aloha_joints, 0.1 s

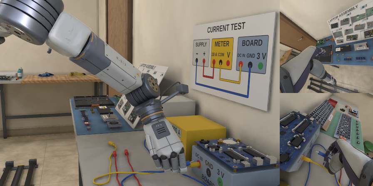R joints 0 86 -32 87 51 -64 144, 385 -693 840, 35 -2 -94, -50 -85 -16, 0, tips 17 37 106, 19 52 107, 7 45 63, -10 43 56, -22 42 51. L joints 81 40 -63 116 57 -98 65, 544 136 1128, 0 0 -100, -100 0 0, 96, tips 15 12 123, 21 -106 124, 4 -106 125, -13 -107 122, -28 -104 102. Torso joints 738. Base. Camera -143 -1071 1138, 71 69 -16, 70 -71 1
[1.411, 0.704, -1.107, 2.016, 0.992, -1.711, 1.127, 1.00, 0.015, 0.012, 0.123, 0.021, -0.106, 0.124, 0.004, -0.106, 0.125, -0.013, -0.107, 0.122, -0.028, -0.104, 0.102, 0.001, 1.505, -0.557, 1.510, 0.894, -1.112, 2.517, 0.00, 0.017, 0.037, 0.106, 0.019, 0.052, 0.107, 0.007, 0.045, 0.063, -0.010, 0.043, 0.056, -0.022, 0.042, 0.051, 0.738, 0.000, 0.000, 0.000]

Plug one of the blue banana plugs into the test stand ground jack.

[1.411, 0.703, -1.107, 2.014, 0.991, -1.711, 1.127, 1.00, 0.015, 0.012, 0.123, 0.021, -0.106, 0.124, 0.004, -0.106, 0.125, -0.013, -0.107, 0.122, -0.028, -0.104, 0.102, 0.034, 1.431, -0.544, 1.394, 0.891, -1.117, 2.481, 0.00, 0.019, 0.049, 0.100, 0.022, 0.042, 0.101, 0.007, 0.045, 0.063, -0.010, 0.043, 0.055, -0.021, 0.041, 0.052, 0.738, 0.000, 0.000, 0.000]
